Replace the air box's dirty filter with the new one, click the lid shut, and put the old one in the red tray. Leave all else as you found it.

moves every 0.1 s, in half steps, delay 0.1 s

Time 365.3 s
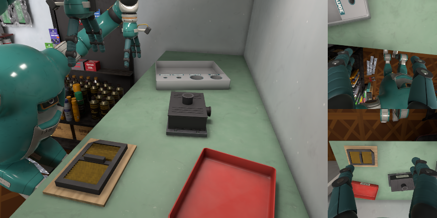C528 R448531393500600500517500599126t500425646i512574647m488574647e410509339 L465558475499600500483500401126t500575645i512426647m488426647e441520543

hold
B505499500
B517497499
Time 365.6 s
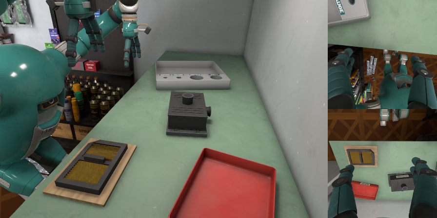C528 R448531393500600500517500599126t500425646i512574647m488574647e410509339 L465558475500600500483500401126t500575645i512426647m488426647e441520543

B533494499
B546491499
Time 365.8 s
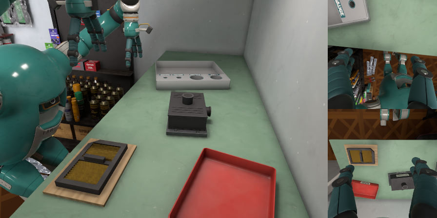C528 R451531392500600500517500599126t500425646i512574647m488574647e413509338 L469558474500600500483500401126t500575645i512426647m488426647e444520542

B552490498
B551490498
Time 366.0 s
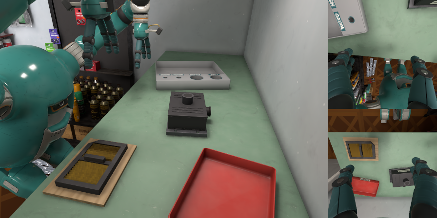C528 R463531387500600500517500599126t500425646i512574647m488574647e422509335 L480558470500600500483500401126t500575645i512426647m488426647e453520538

B543492499
B530494499
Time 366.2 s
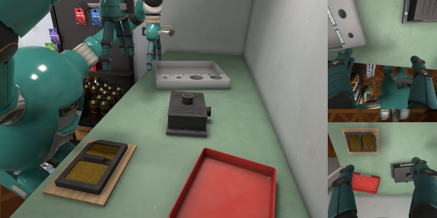C528 R473532383500600500517500598126t500425646i512574647m488574647e432509330 L491558465499600500483500402126t500575645i512426647m488426647e464520534

B513498499
hold
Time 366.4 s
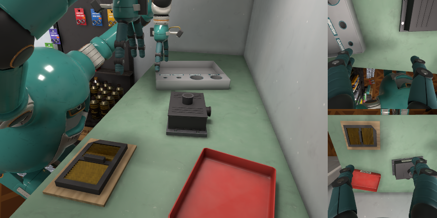C528 R479532380499600500518500598126t500425646i512574647m488574647e439509328 L497559463499600500482500402126t500575645i512426647m488426647e471520531

hold
hold
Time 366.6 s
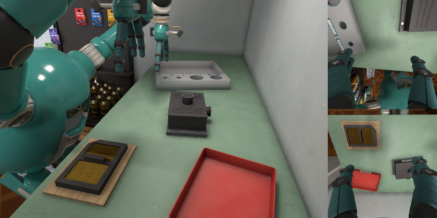C528 R479532381499600500518500598126t500425646i512574647m488574647e440509327 L496558463499600500482500402126t500575645i512426647m488426647e472520531

hold
hold
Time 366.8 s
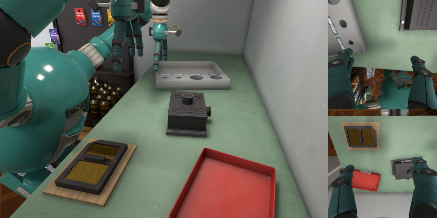C528 R478531381500600500517500598126t500425646i512574647m488574647e439509328 L495558464500600500482500402126t500575645i512426647m488426647e472520531

hold
hold
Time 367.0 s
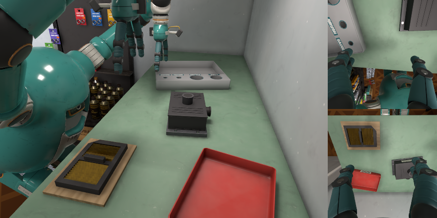C528 R478531381500600500518500598126t500425646i512574647m488574647e439509328 L495558463499600500482500402126t500575645i512426647m488426647e472520531

hold
R495518491500498500500t500503500i500497500m500497500 L511502477t500497500i500503500m500503500
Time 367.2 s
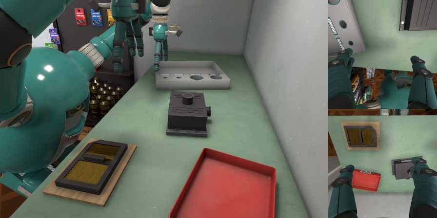C528 R478531381500600500518500598126t500425646i512574647m488574647e439509328 L495558463500600500482500402126t500575645i512426647m488426647e472520531

R488536484t500512500i500489500m500489500 L524506452500498500500t500488500i500512500m500512500
R480558472500496500500i500488500m500488500 L537508427500496500500t500488500i500512500m500512500
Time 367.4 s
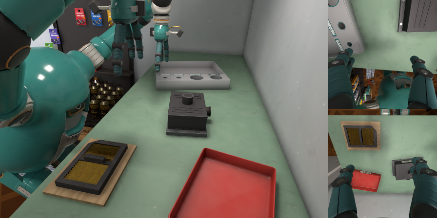C528 R477534380500600500517500599126t500427646i512572647m488572647e439509326 L497558460500600500482500402126t500573646i512428647m488428647e473519530

R477572465500494500500t500510499i500489499m500489499 L545510412500494500500t500490500i500511500m500511500
R474578462500494500500t500507499i500490499m500490499 L547510405500494500500t500493500i500511500m500511500e536488407
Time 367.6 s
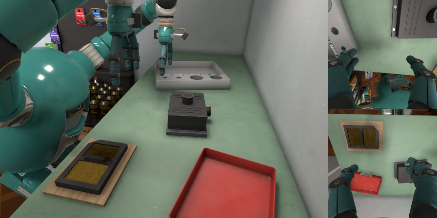C528 R475540377500600500515500599109t500436646i512562647m488562647e437512322 L501559452499600500484500401109t500564646i512438647m488438647e477518523

R473580460500494500500t500506500i500489500m500489500 L547512402499494499500t500494500i500511500m500511500
R474574464500494500500t500506500i500488500m500488500e462534454 L547510402499496499500t500494500i500511500m500511500
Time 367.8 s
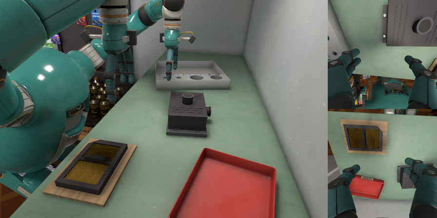C528 R472549373500600500513500599099t500440645i512557646m488557646e434517316 L507560442499600500486500401099t500560646i512443647m488443647e481517513

R476564470500494500500t500506500i500487500m500487500e465528464 L549512404499496499500t500494500i500511500m500511500
R484546479500496500500t500507500i500488500m500488500e475522474 L547510411500496497500t500493500i500511500m500511500
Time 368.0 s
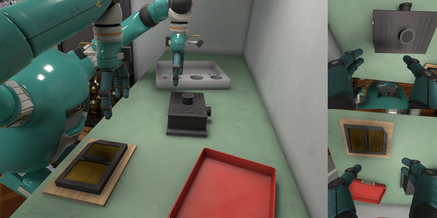C528 R469557369500600500511500599089t500444646i512549647m488549647e430521311 L512562431499600500488500401089t500556646i512450647m488450647e484517502

R490530485t500508500i500488500m500488500e484516485 L542510420500496497500t500492500i500511500m500511500
R496516493t500509500i500488500m500488500e491508492 L531508438499496499500t500491500i500511500m500511500
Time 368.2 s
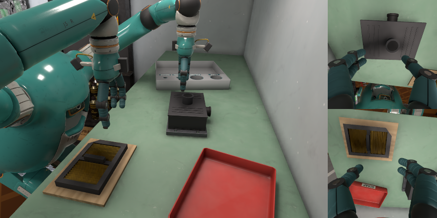C528 R468561367500600500509500600077t500448646i512542647m488542647e427524308 L517563422500600501489500401079t500552646i512457647m488457647e486518491

R499504499t500509500i500488500m500488500 L521506460t500491500i500505500m500505500
Rt500509500i500488500m500488500 L510502481t500491500i500505500m500505500
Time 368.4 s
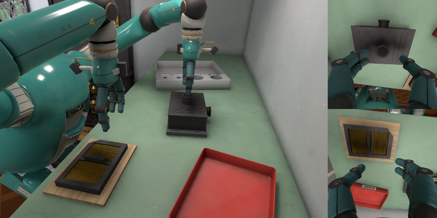C528 R467563366500600500509500600065t500453646i512535647m488535647e426525307 L520564416499600500491500400067t500547646i512463647m488463647e487519482

Rt500509500i500488500m500488500 Lt500492500
R500500500t500512500i500495500m500495500 L500498500t500500499i500502500m500502500
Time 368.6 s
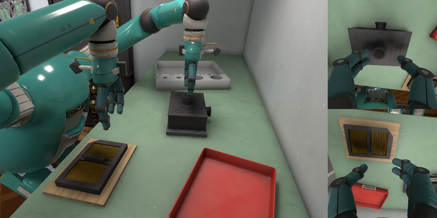C528 R467562366500600500509500600053t500458646i512528647m488528647e426525307 L521564414500600500491500400060t500542646i512464647m488464647e487520479

Rt500512500i500495500m500495500 Lt500494499i500506499m500506499
Rt500512500i500496500m500496500 Lt500496500i500501500m500501500
